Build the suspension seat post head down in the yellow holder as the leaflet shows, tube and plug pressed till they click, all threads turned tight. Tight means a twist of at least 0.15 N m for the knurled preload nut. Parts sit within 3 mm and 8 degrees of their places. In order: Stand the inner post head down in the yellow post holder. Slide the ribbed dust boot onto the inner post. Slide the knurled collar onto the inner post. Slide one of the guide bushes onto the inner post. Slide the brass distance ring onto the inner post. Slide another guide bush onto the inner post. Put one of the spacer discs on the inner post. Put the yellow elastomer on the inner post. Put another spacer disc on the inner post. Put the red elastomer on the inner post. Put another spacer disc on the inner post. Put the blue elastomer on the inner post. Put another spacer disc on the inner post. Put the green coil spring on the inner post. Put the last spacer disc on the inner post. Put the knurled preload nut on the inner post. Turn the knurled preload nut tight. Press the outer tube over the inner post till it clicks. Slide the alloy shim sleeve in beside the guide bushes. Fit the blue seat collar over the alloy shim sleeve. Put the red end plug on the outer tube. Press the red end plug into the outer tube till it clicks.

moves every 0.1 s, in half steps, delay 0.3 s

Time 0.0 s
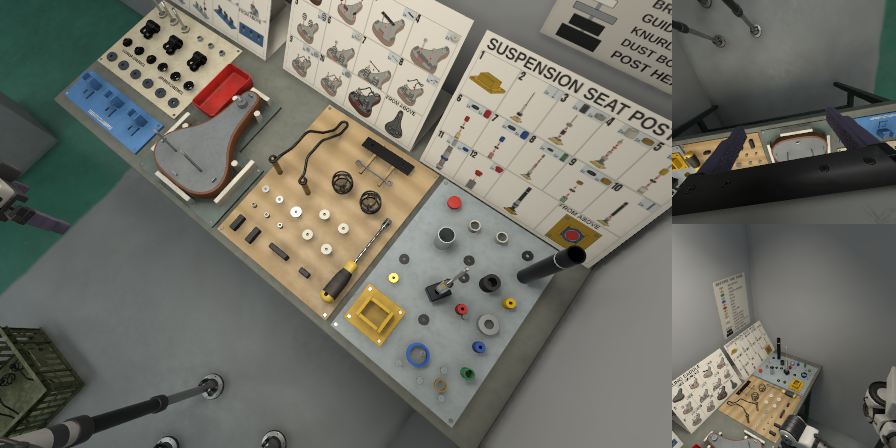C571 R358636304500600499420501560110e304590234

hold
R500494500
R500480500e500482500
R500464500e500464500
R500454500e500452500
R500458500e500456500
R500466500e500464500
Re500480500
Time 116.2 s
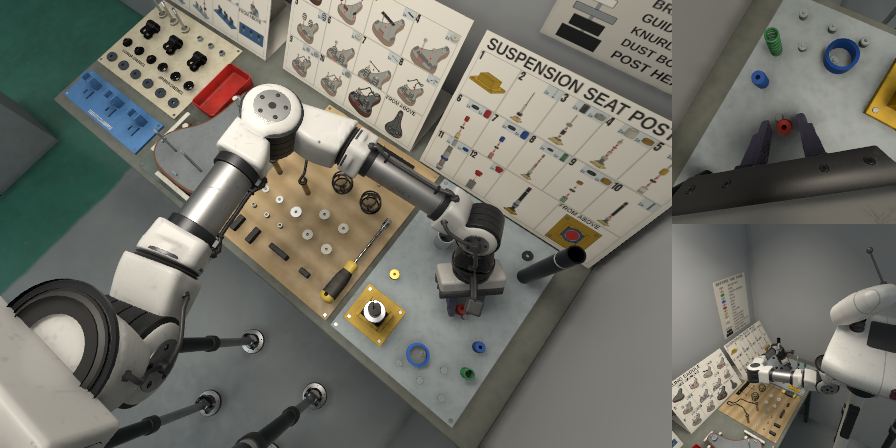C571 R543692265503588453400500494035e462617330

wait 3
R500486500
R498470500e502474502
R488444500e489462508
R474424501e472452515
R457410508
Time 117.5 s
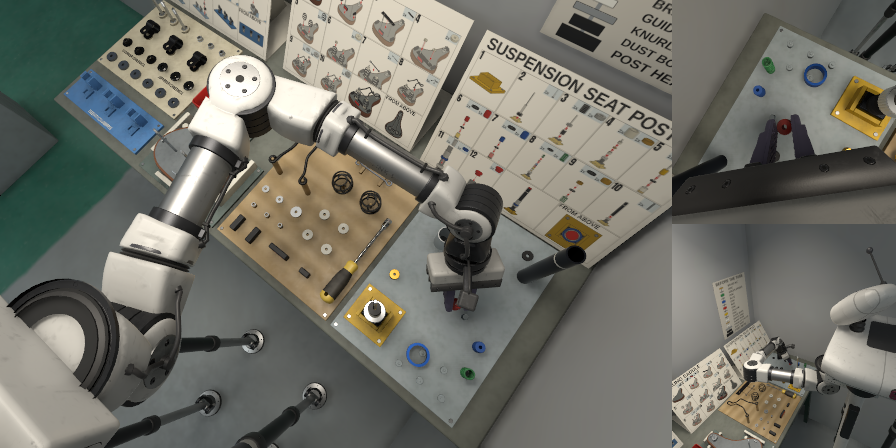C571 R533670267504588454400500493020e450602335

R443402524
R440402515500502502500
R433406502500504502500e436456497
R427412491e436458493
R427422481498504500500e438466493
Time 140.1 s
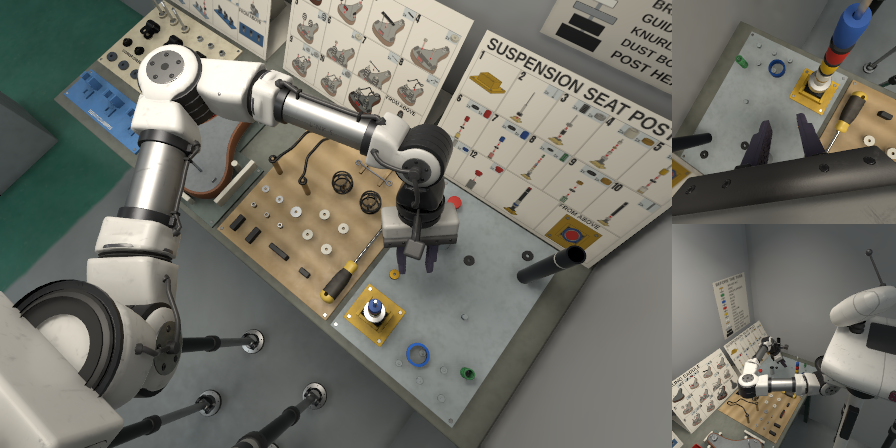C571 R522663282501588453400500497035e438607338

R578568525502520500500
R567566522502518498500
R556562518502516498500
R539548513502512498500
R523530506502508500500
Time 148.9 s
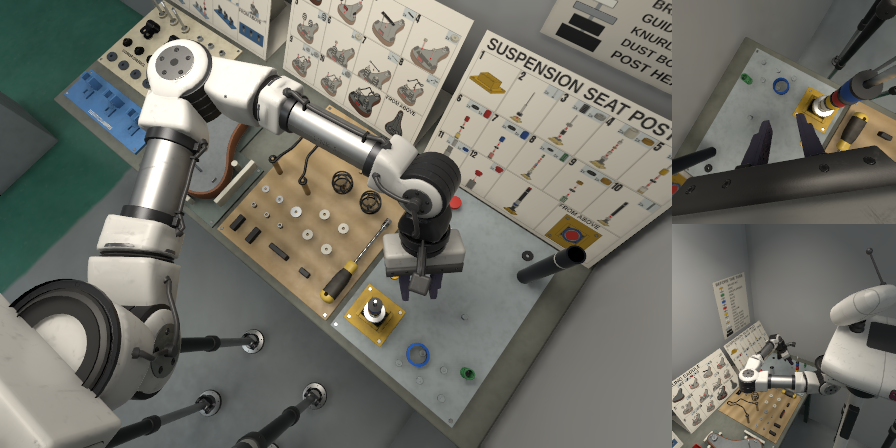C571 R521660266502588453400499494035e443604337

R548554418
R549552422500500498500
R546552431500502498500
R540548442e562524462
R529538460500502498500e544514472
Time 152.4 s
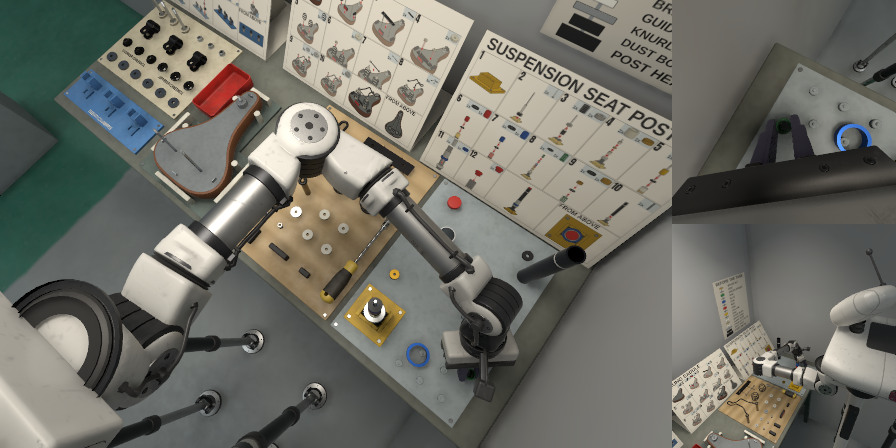C571 R542687235503588453400500494019e474616323

R454416561
R455418567500498502500
R458422571500496502500e424462528
R460422570500496500500e419460525
R458422573500496500500e416466521
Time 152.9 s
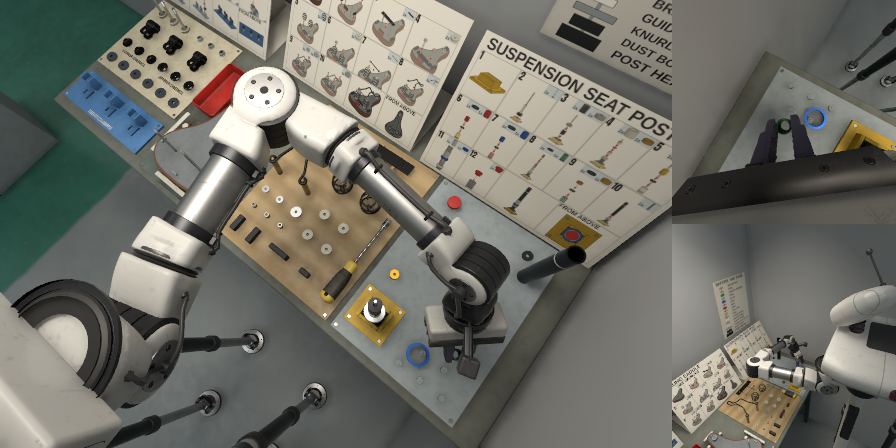C571 R531668248503588453400500494019e458605332

R456422571500496502500e418470517
R453420563498496502500e423466510
R445420553
R435416534
R430416517500504500500
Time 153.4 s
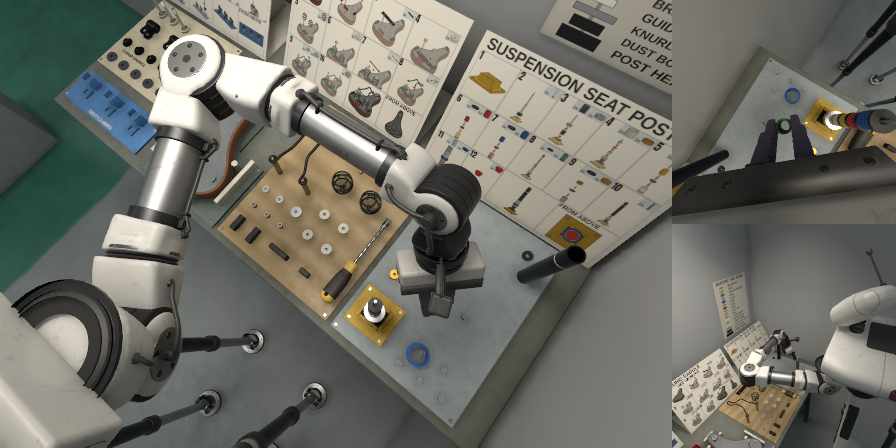C571 R520648266505588454401500490019e437596337

R433424498500508500500
R439434487500508502500
R454454482500506502500
R472472483500506502500
R488488490498504500500
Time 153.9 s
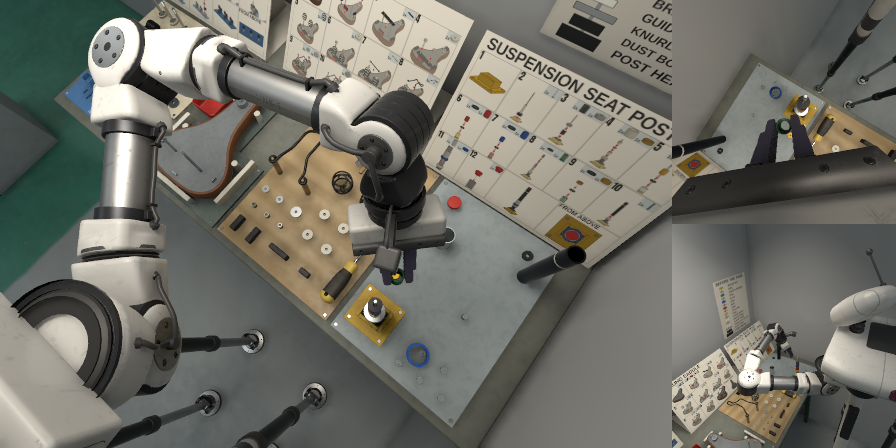C571 R504627271504588453400501492019e421590337

hold
hold
hold
R502500487
R502500475
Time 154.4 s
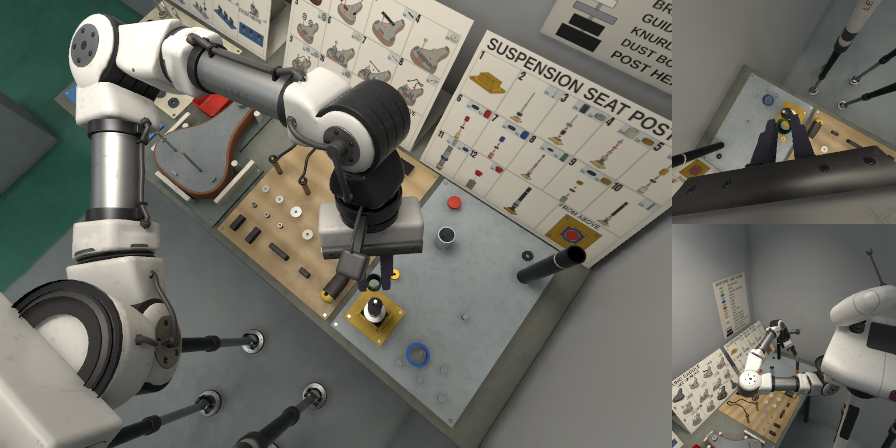C571 R499622268502588453400500495019e419589337

R501500471e511482496
R500502476e509486496
R499502486
R501506494
R500510500
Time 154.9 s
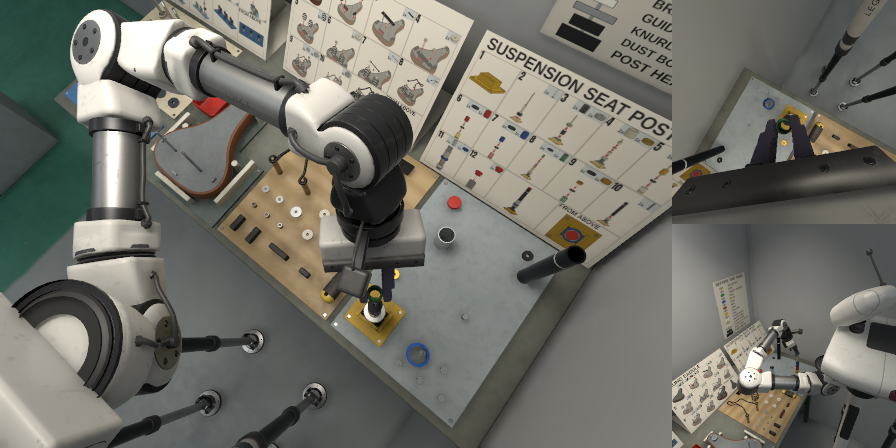C571 R499622263502588453400500495019e421586336

R500514500
R500522500
R500530500
R500542500
R500548500
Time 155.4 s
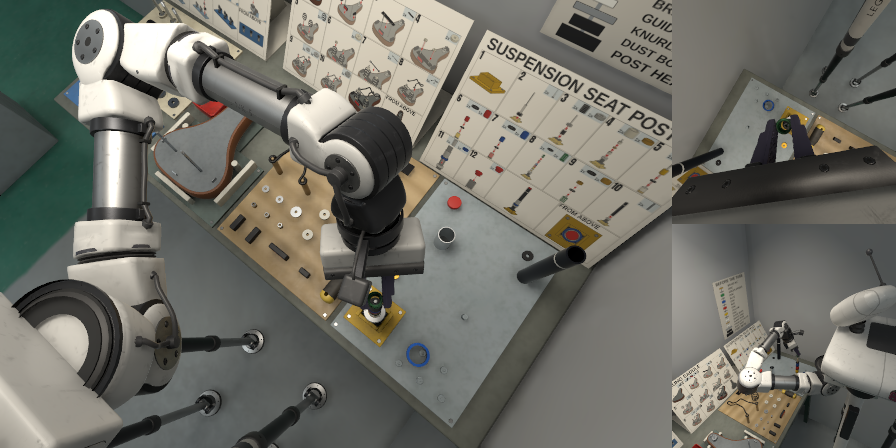C571 R499625263502588453400500495019e422588337

R500542500
R500530500
R500516500
hold
hold
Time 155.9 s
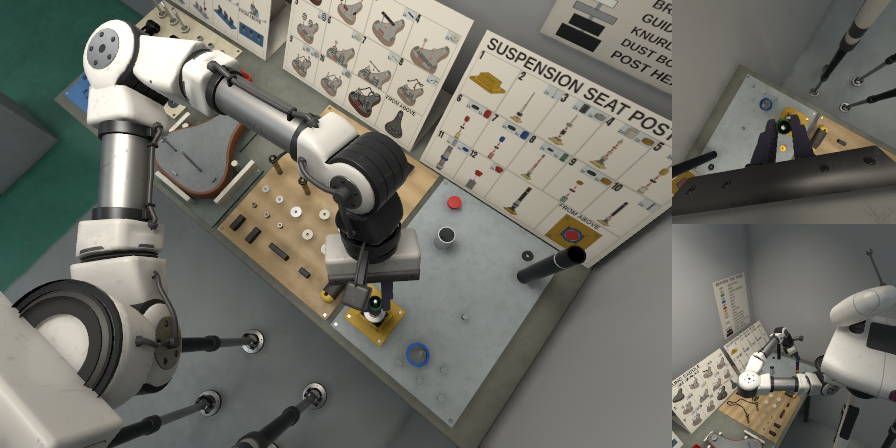C571 R499635263502588453400500495019e421592338

R500500500500500500514
hold
hold
hold
hold
hold
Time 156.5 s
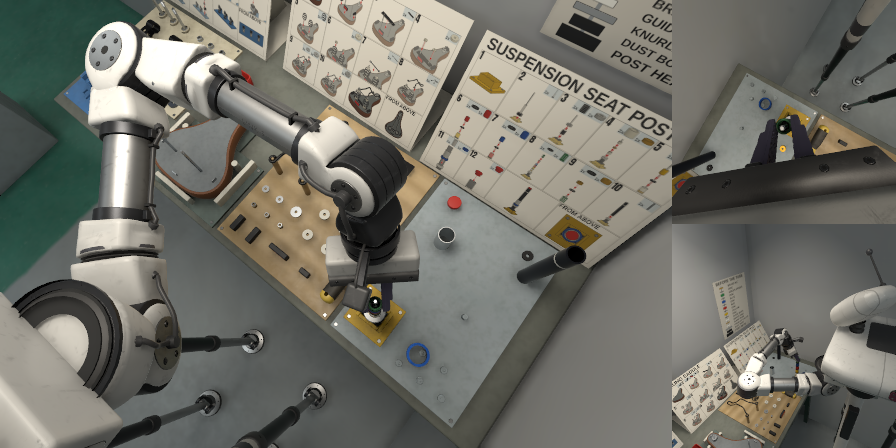C571 R499636263502588453400500495032e421593338

R501500514
R503502530
R514510554
R531520568e496516503
R555534569e523522504
R574546562498500500500e547524504
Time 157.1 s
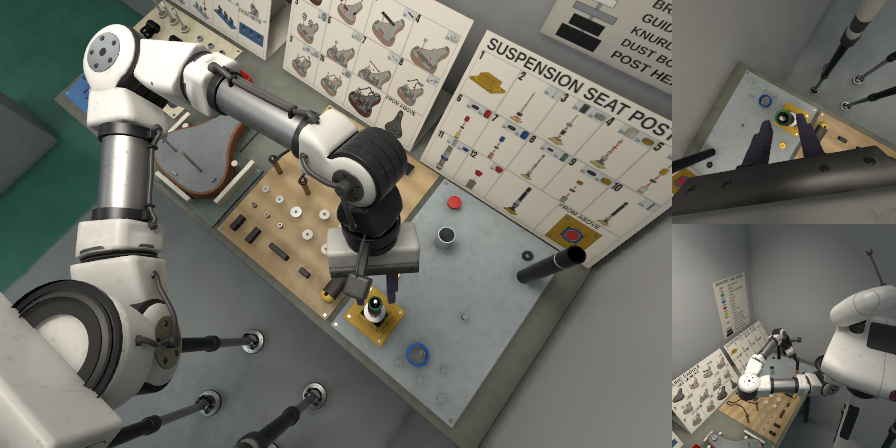C571 R500637268502588453400500495033e419595338

R586556549
R591560542498500500500
R592562536498498500500
R592564536498496498500
R592566536498494498500e569532489
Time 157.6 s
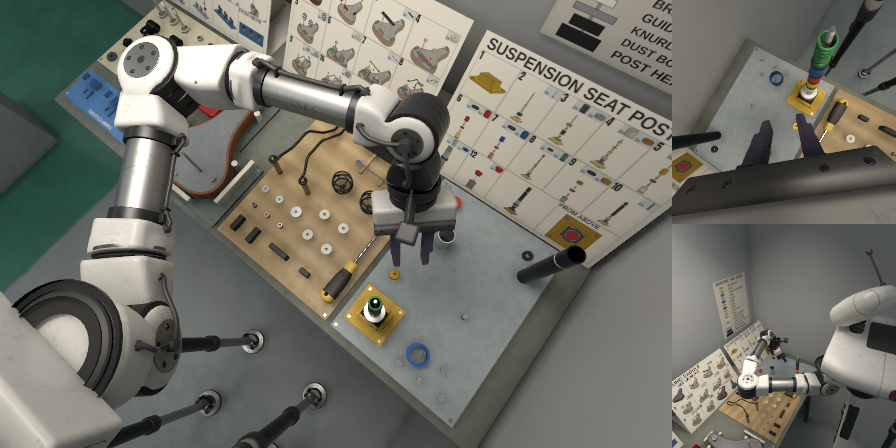C571 R518648283502587451400499496033e431602338

R592564534498492498500
R595564530498490498500
R598564523498488498500
R601562516498488498500
R601560510500488498500
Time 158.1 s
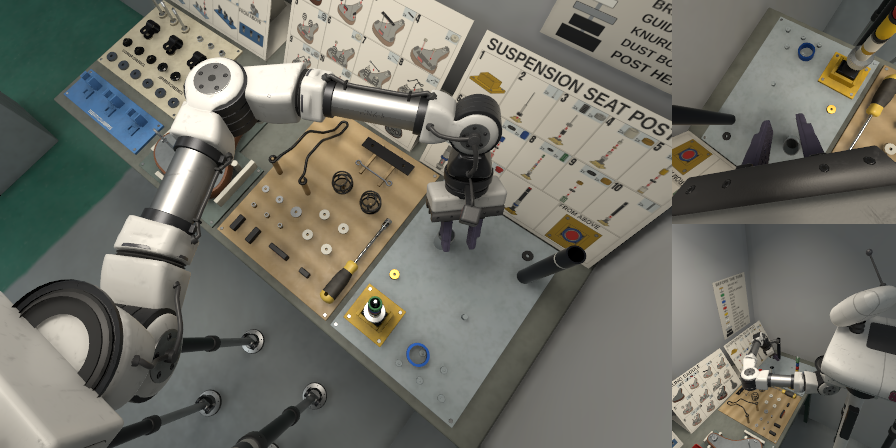C571 R541665292504586448400499490033e450611335

R604558501500490498500e589526453
R603556494500490498500e592528445
R598552488500490498500e587526440
R585548485498492498500e576526437
R563536487500494498500e558518451
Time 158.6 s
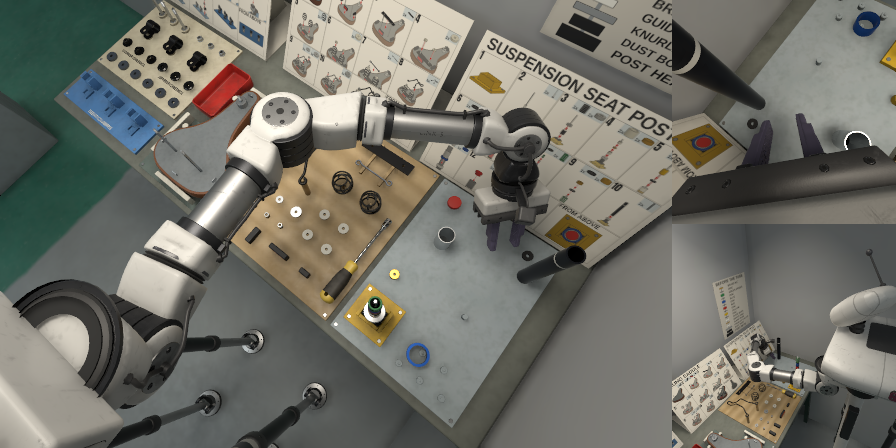C571 R567680294509585447402499482033e472620324

R541524489500496498500e535510467
R519512494
hold
hold
hold
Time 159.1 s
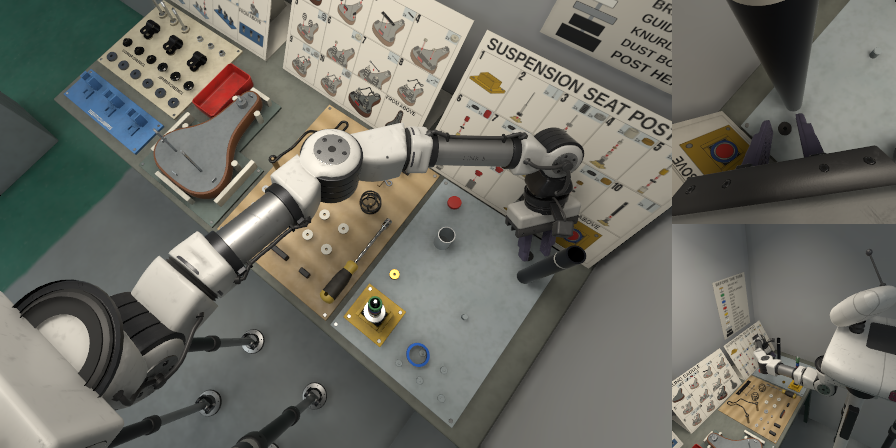C571 R580688291512584447403500478033e485624314

R502512500
R502526500
R502534500
R500532500
R500520500
hold
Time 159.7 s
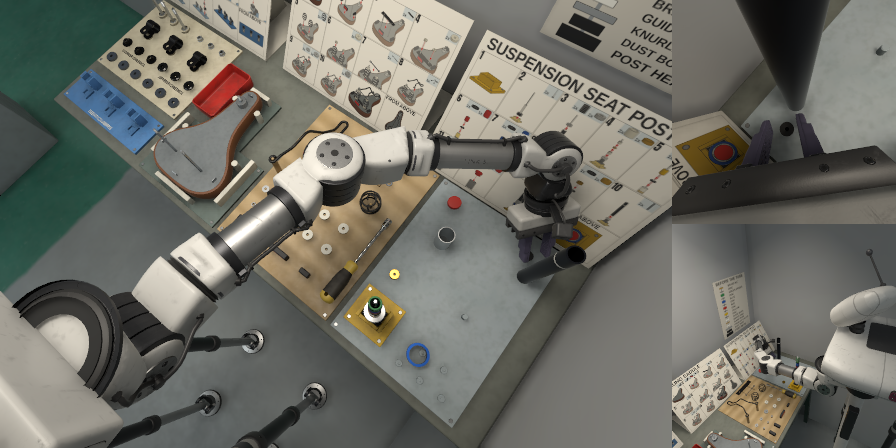C571 R581692292512584447403500477033e486627312

hold
R500500500500500500467
hold
hold
hold
hold
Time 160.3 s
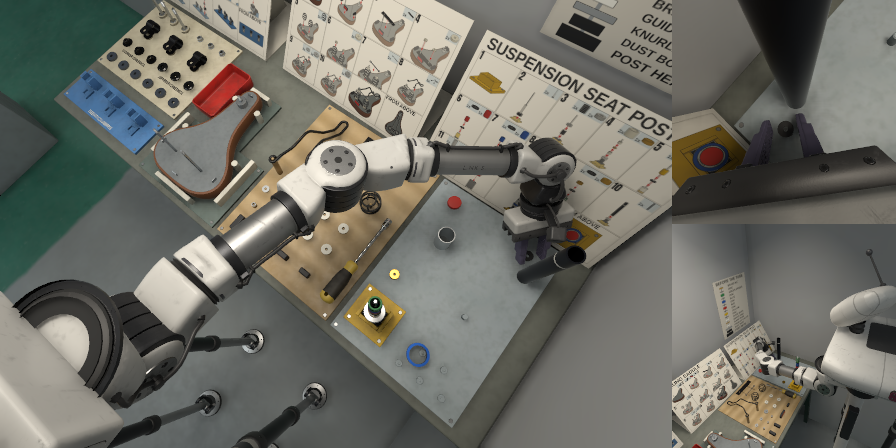C571 R581695292512584447403500477033e486628312

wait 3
R498490500
R494478501
R477466508
R458462514500502500500
R435450522500504500500e435472558
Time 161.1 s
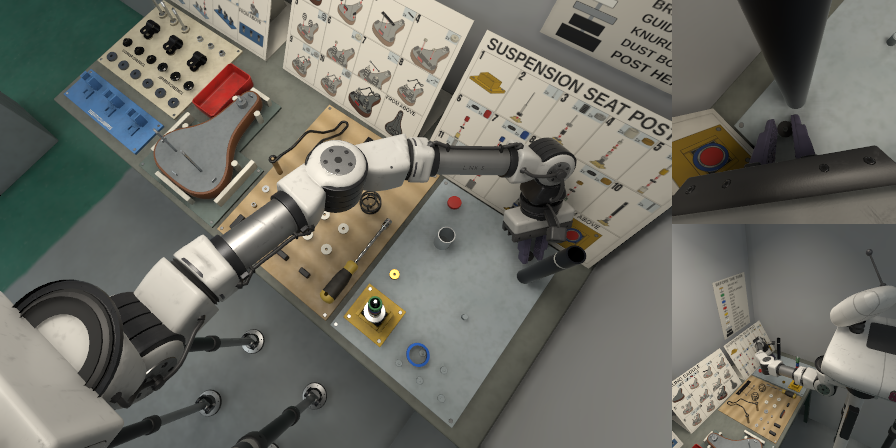C571 R581694292512584447403500477021e485627313

R420440521500506500500e424464563
R413430514
R416426505498504502500
R420420496498506502500
R424418485e431458533
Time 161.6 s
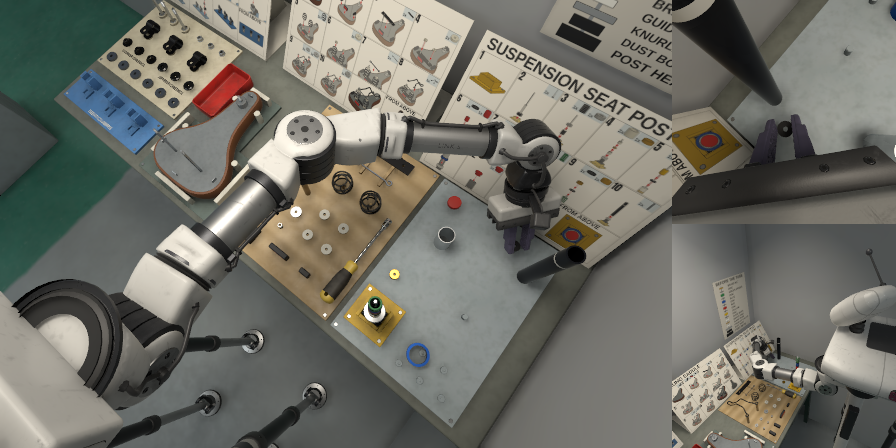C571 R566682296512584447402501480021e468620327

R426416475498504500500e434452528
R427414468498504500500
R428418462498504500500
R427422458500506500500
R425426457
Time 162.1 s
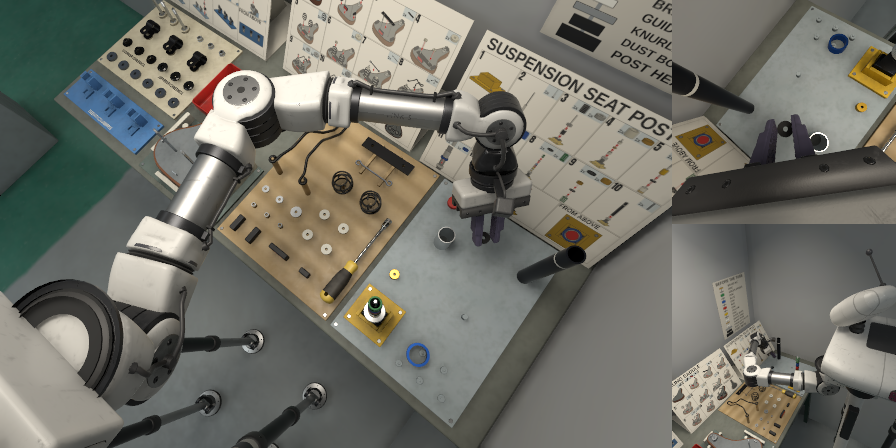C571 R546662292510584447402500483021e450610335

R423428455498506502500e448460507
R420432453498506502500
R416436452498508500500
R412440453498508500500
R411446455498508500500
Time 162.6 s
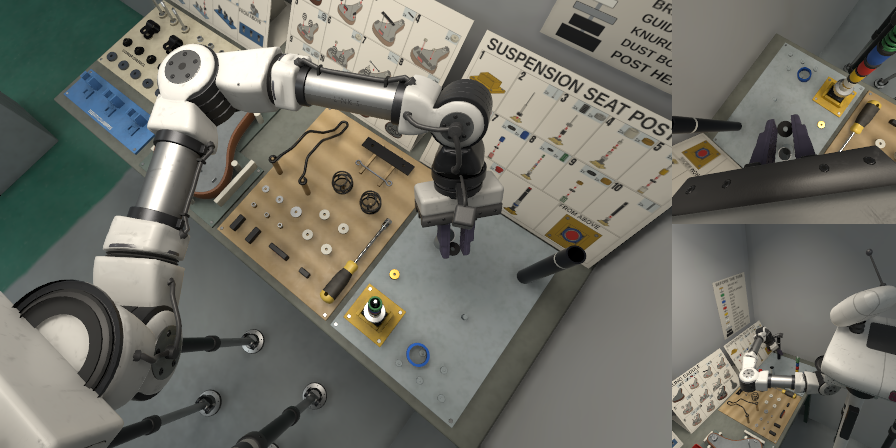C571 R527643282507584447401500487021e435600338

R415452458498508500500e445476498
R424462463498508502500e451482499
R444472472
R464484480498504500500
R484492491
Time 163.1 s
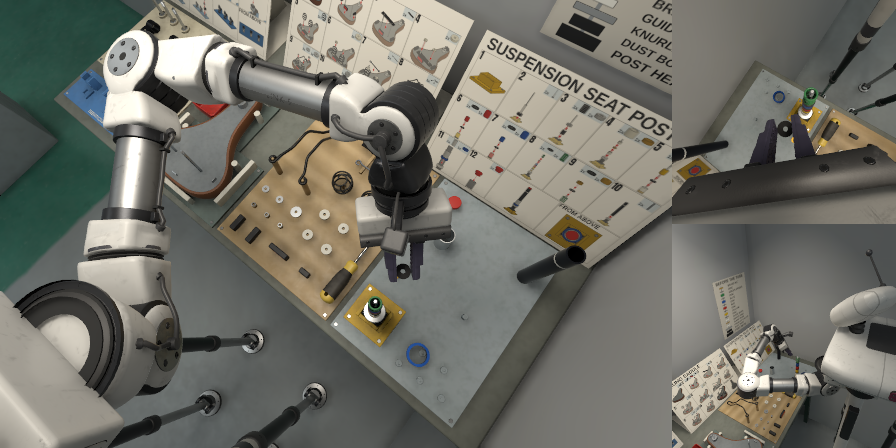C571 R505629271505584446400501493021e420595338

hold
hold
hold
hold
R500500488
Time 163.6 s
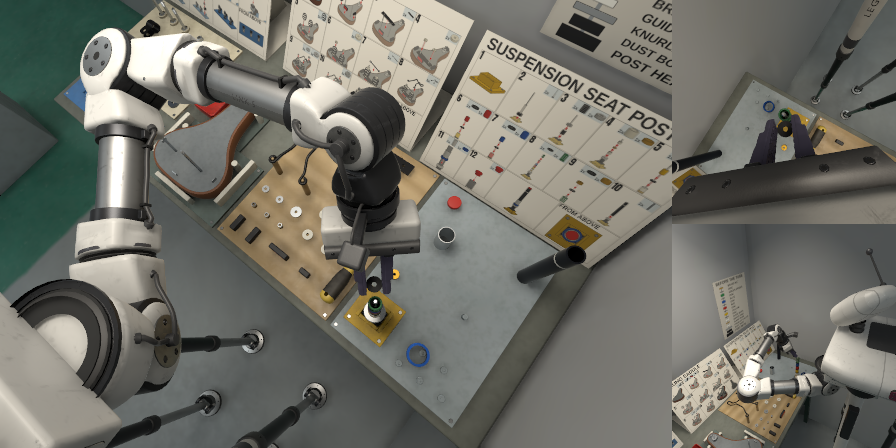C571 R499626267503584445400500495021e418595338

R500500476
R501500469
R501502473
R501504484
R499506496
R500508500
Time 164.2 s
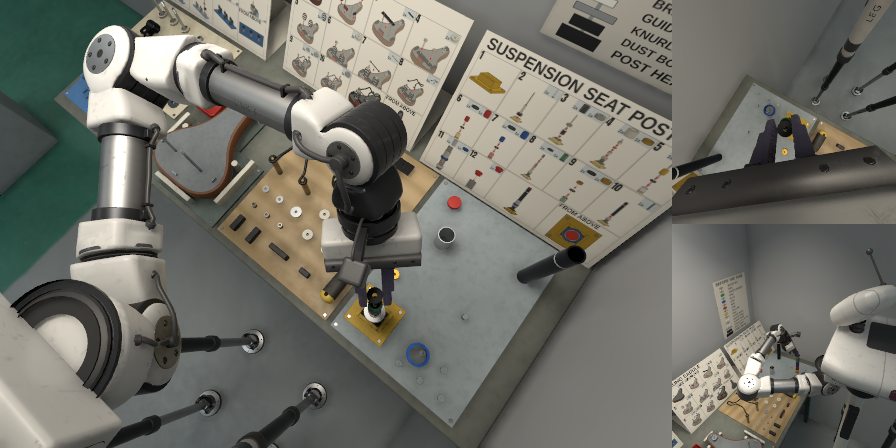C571 R499626262503584446400500495021e420594338

R500514500
R500518500
R500518500
hold
R500504500
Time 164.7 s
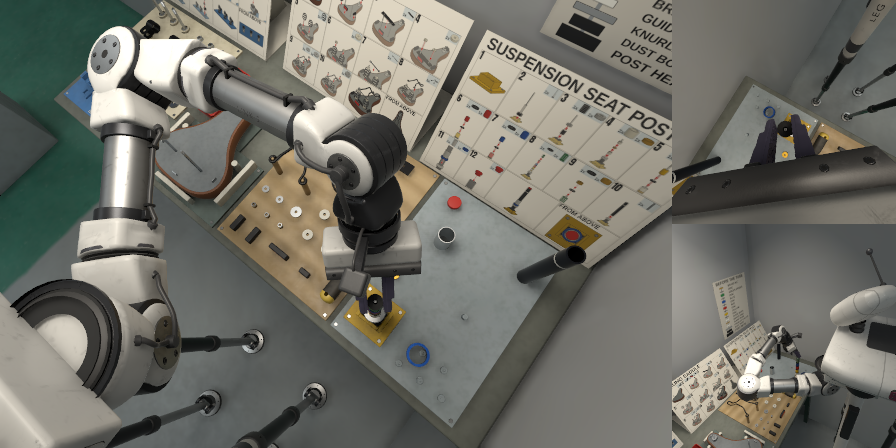C571 R499629262503584445400500495021e420595338

hold
hold
R500500500500500500514
hold
hold
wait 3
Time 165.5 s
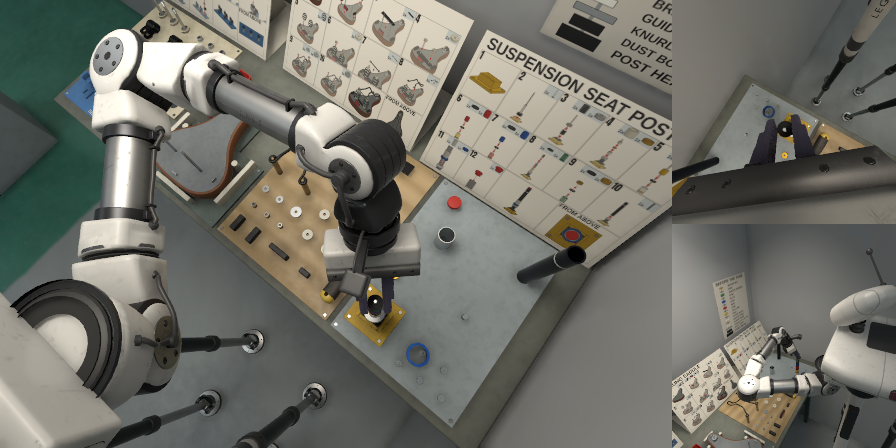C571 R499631262503584445400500495026e420596338

hold
hold
R498500513
R497504527500498502500
R496516545502496502500
R496534558502492500500e457516498
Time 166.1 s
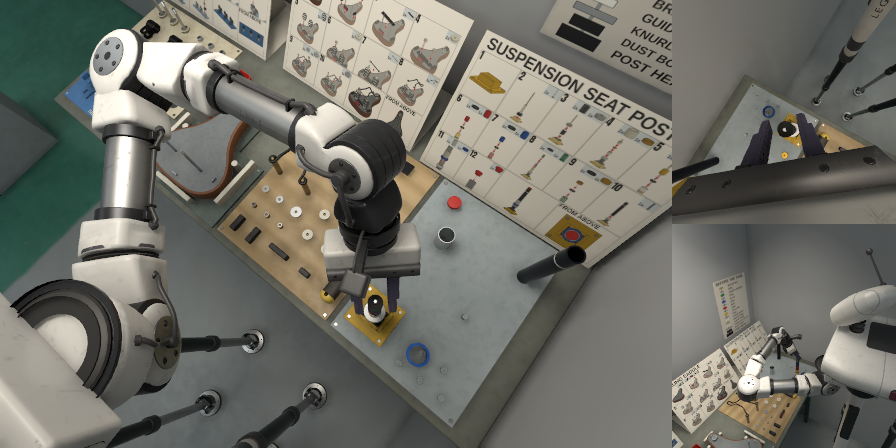C571 R499631262503584445400500495035e420596338

R499560561502486500500
R504582554504482499500
R511596539506480501500
R521602527506480501500
R530604519506480501500e507528503
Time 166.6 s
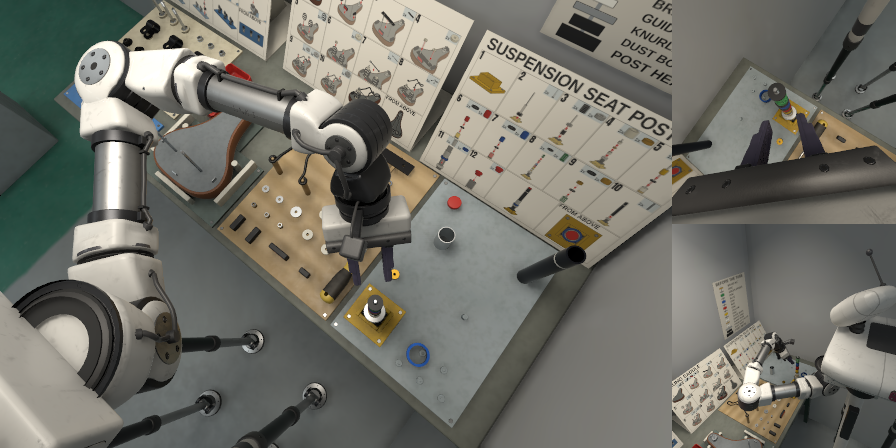C571 R499642275507585447401500486035e410602338

R533604514504482501500
R534604510504482501500
R534602508506484501500
R528594507506486501500e525530502
R519582507504488501500e518524501
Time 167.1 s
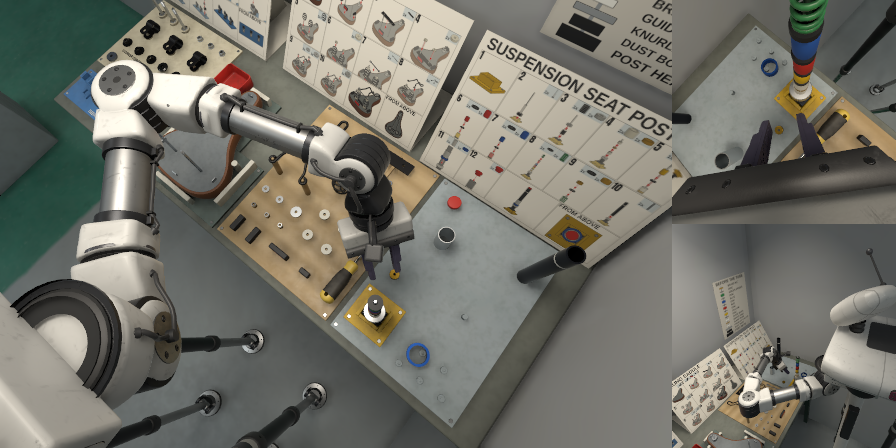C571 R506668280515587452405499470035e412611338

R511562504502490500500
R504540501502494500500
R500518500
R500506500
hold
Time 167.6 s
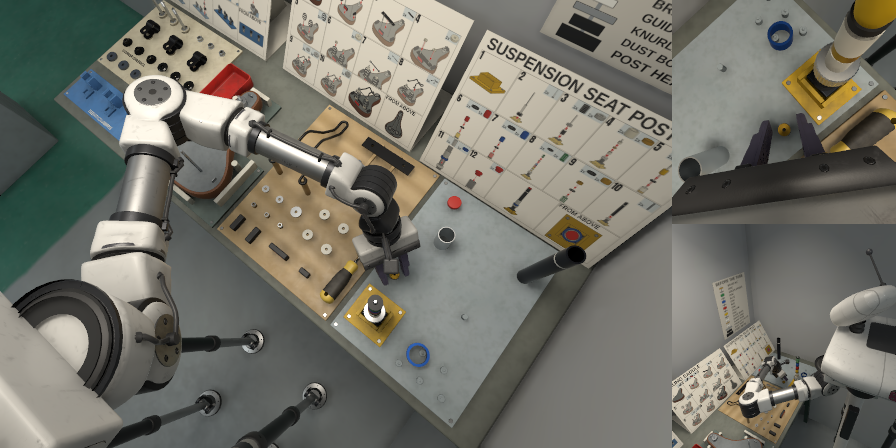C571 R510687281518588456408500461035e416618338

hold
R503512504
R506526509
R506536509
R503534506
R500520502
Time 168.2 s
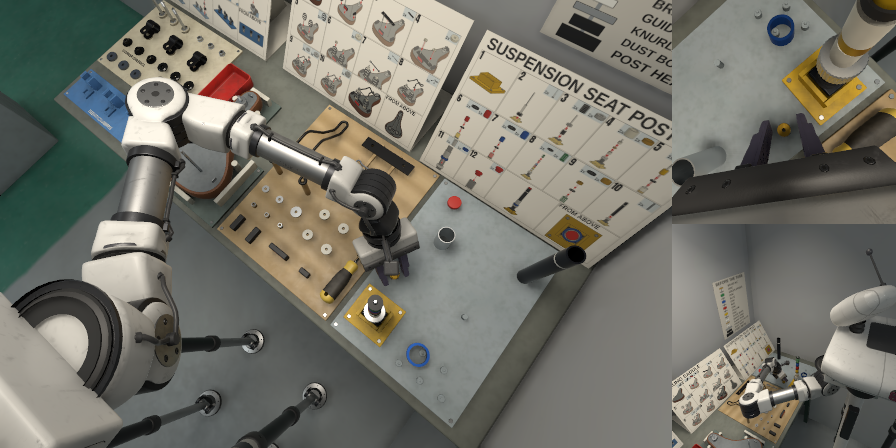C571 R510689282518588457408500461035e417620338

hold
R498502500
R498502500502500500465
R500500500
R500498500500500500500
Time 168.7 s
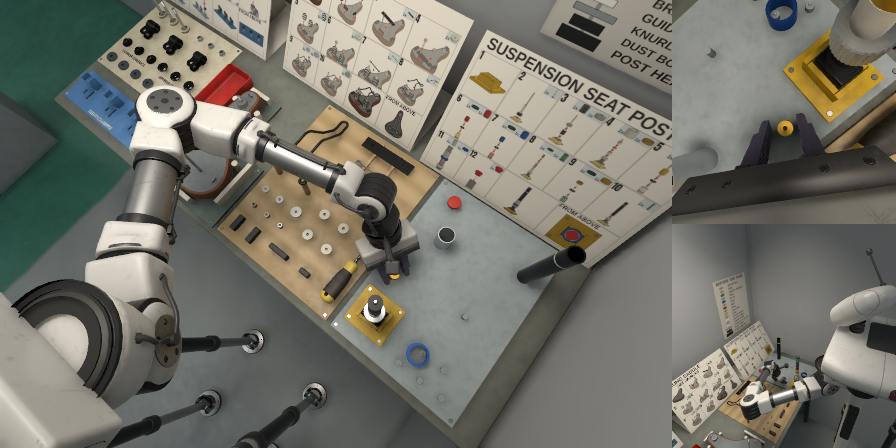C571 R511695283518588457408500461035e417623337

hold
hold
hold
hold
hold
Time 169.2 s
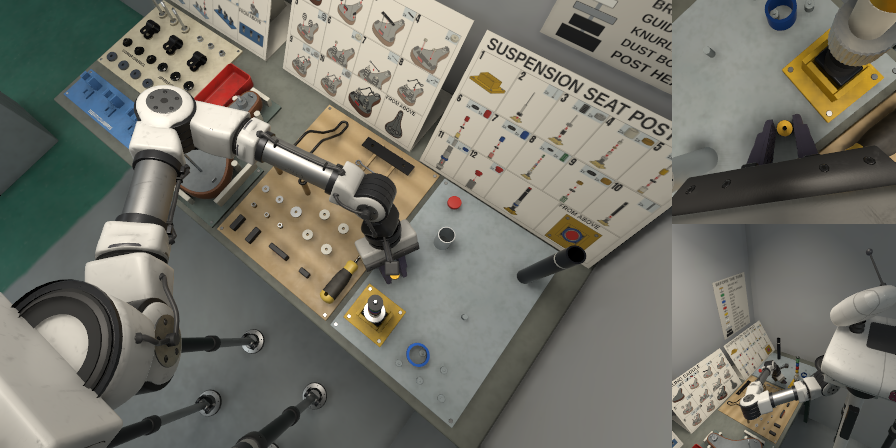C571 R511695283518588457408500461021e417623337

R500486500
R498470498e500480502
R493442495e492466503
R486420490500502500500e485452505
R480400491500504500500
R476390492500506500500
R475386494498508500500
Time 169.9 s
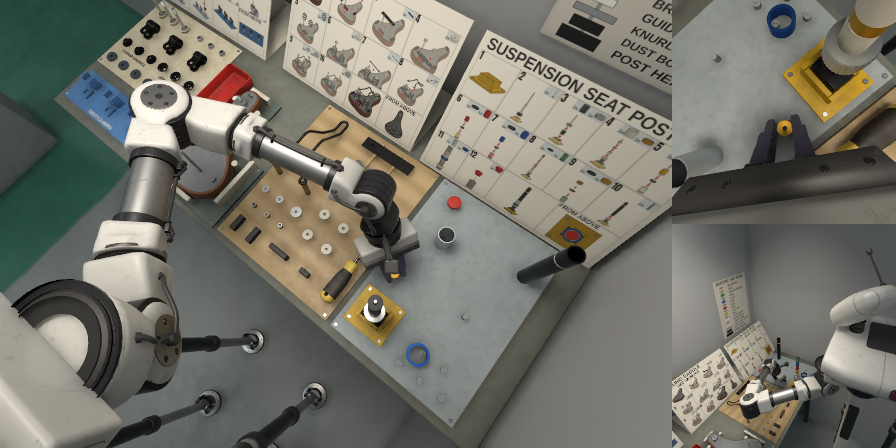C571 R510687282518588457408500461021e415616338

R473386495498510500500
R471386495498512500500e479444494
R472386491500514500500
R476388478500514502500
R481392465498516500500
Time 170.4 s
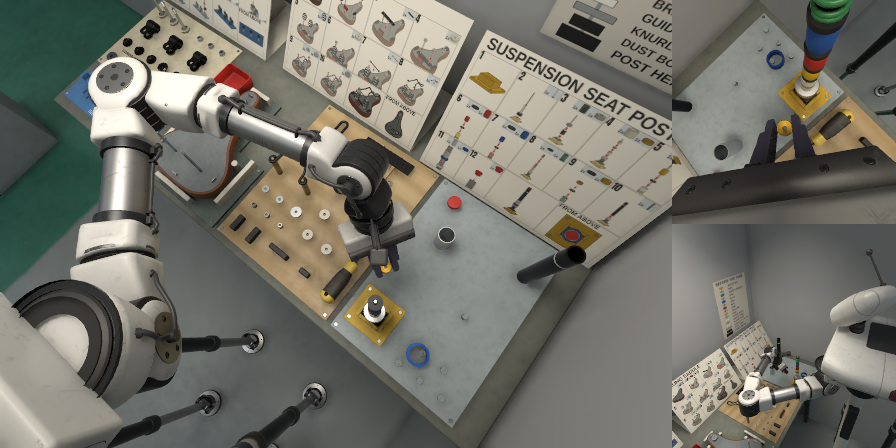C571 R504659281516588456406500467021e409603337

R488404453498514500500
R493418450498512500500
R496444456498508500500
R500466467498506500500
R501486484e510486500
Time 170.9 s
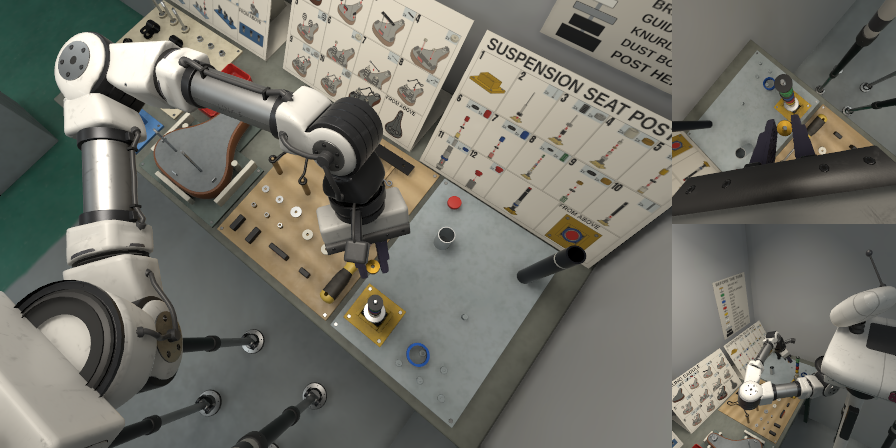C571 R498632273511589455402500478021e412592336

R501494494
hold
hold
R502500489
R504500477
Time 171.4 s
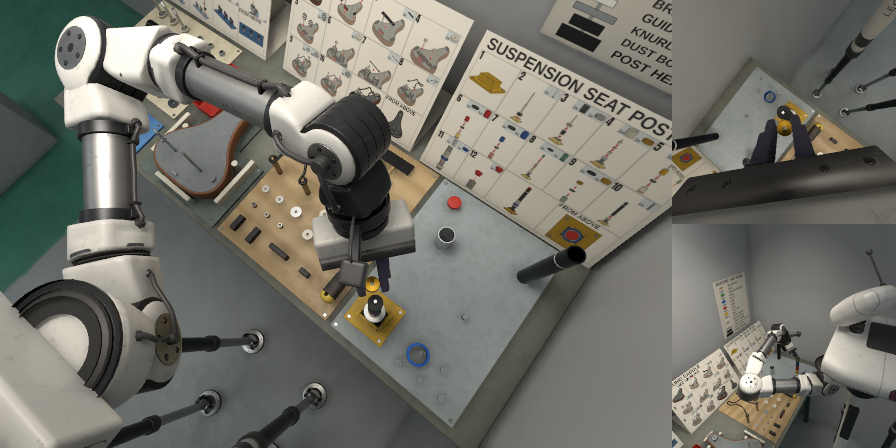C571 R498626268509588454402500481021e415588336

R505502473
R504502477
R503504485
R501504494
R500508500
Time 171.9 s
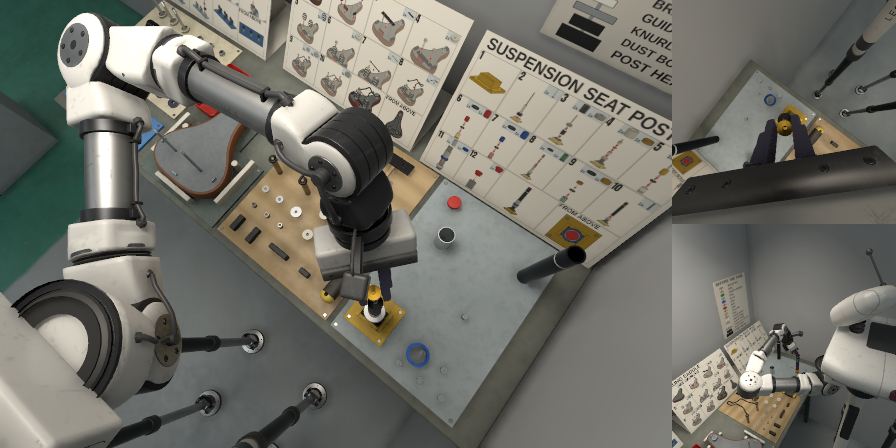C571 R499626263509588454402500481021e418587336

R500510500
R500512500
R500510500
hold
hold
